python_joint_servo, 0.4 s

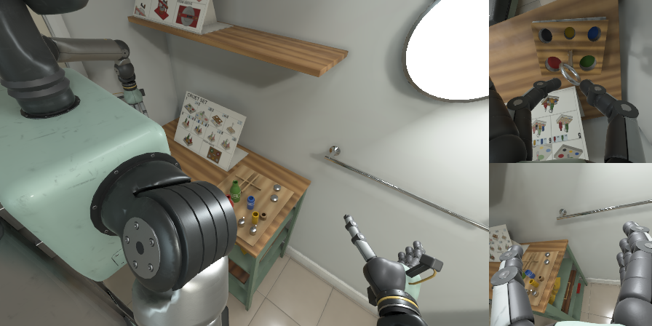R joints -30 25 67 125 -69 13 155, 409 -462 393, 91 35 -21, 30 -92 -25, 126, tips 0 -75 145, 23 74 147, 0 74 147, -23 74 147. L joints 106 78 -122 75 -75 7 -22, 436 640 229, 0 0 -100, 31 95 0, 24, tips 0 22 145, 23 -102 129, 0 -20 146, -23 -103 129. Torso joints 881. Base. Camera 4 -382 851, 58 45 -68, 64 -76 4
right.servo_j([-0.515, 0.430, 1.173, 2.183, -1.200, 0.232, 2.702])
right.gripper.move(0.126)
right.move_thumb(0.000, -0.075, 0.145)
right.move_index(0.023, 0.074, 0.147)
right.move_middle(0.000, 0.074, 0.147)
right.move_ring(-0.023, 0.074, 0.147)
left.servo_j([1.857, 1.369, -2.132, 1.301, -1.313, 0.126, -0.383])
left.gripper.move(0.024)
left.move_thumb(0.000, 0.022, 0.145)
left.move_index(0.023, -0.102, 0.129)
left.move_middle(0.000, -0.020, 0.146)
left.move_ring(-0.023, -0.103, 0.129)
torso.move(0.881)
base.move(0.000, 0.000, 0.000)

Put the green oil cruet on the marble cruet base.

left.servo_j([1.847, 1.371, -2.093, 1.448, -1.327, 0.081, -0.243])
left.gripper.move(0.034)
left.move_thumb(0.000, 0.028, 0.145)
left.move_index(0.023, -0.103, 0.129)
left.move_middle(0.000, -0.027, 0.146)
left.move_ring(-0.023, -0.102, 0.129)
